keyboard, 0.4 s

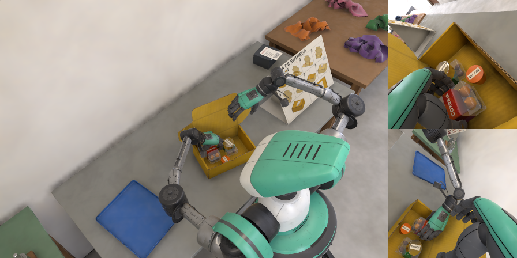R 130 1061 905, -20 97 14, -90 -13 -41, 73, tips 15 2 124, 21 91 125, 4 91 126, -13 91 122, -27 93 108. L -6 1321 909, -4 100 9, -91 0 -42, 63, tips 15 -8 124, 22 -86 125, 4 -86 125, -12 -86 122, -28 -90 109. Base. Camera 1378, -6 78 62, 100 7 0

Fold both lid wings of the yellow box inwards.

L> a1 r21 s1 little 0 1 1
